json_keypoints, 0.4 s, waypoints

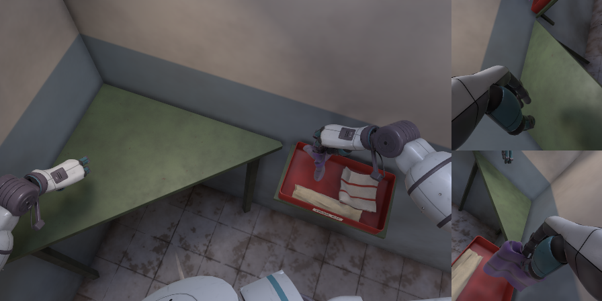R 464 -565 223, 18 -8 -98, 74 67 8, 1, tips 23 49 151, 29 72 154, 6 70 154. L 710 184 171, 49 9 -87, -18 98 0, 28, tips 21 -34 153, 30 -82 154, 6 -82 154. Base. Camera 111 -87 1286, 40 -16 -90, -38 -92 0
{"right": {"points": [442.7, -554.5, 341.0, 456.2, -571.6, 222.6, 471.8, -557.5, 224.2], "thumb": [23.1, 49.3, 151.4], "index": [29.4, 71.7, 154.4], "middle": [5.8, 69.7, 153.7]}, "left": {"points": [651.9, 173.7, 275.8, 705.9, 207.9, 171.4, 714.7, 160.6, 171.5], "thumb": [21.0, -33.5, 153.0], "index": [29.7, -81.9, 154.1], "middle": [5.6, -82.0, 154.3]}, "base": [0.0, 0.0, 0.000]}

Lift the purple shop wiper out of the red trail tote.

{"right": {"points": [522.6, -468.8, 395.8, 534.7, -484.4, 277.0, 550.5, -472.2, 278.7], "thumb": [24.0, 69.3, 143.2], "index": [29.0, 54.6, 147.7], "middle": [6.3, 63.0, 150.7]}, "left": {"points": [651.8, 173.9, 275.9, 705.8, 208.0, 171.5, 714.5, 161.0, 171.6], "thumb": [21.1, -33.3, 153.0], "index": [29.7, -82.0, 154.0], "middle": [5.6, -82.1, 154.3]}, "base": [-0.1, 0.1, 0.000]}
